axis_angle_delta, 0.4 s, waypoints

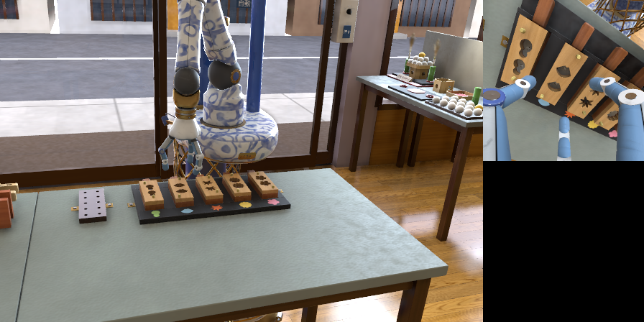R 299 -184 117, 0 -3 -100, 0 100 -3, 85, tips 0 -53 147, 42 26 147, -42 26 146. Base. Camera 1584 -444 664, -88 30 -37, 30 95 5

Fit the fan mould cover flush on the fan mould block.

position: 0.0 0.1 3.3; rotation: 0.95 0.30 -0.02 1.5; gripper: 8.4; thumb: 0.0 0.2 0.0; index: 0.1 0.0 0.0; middle: -0.1 0.0 0.0
base: 0.0 0.0 0.0
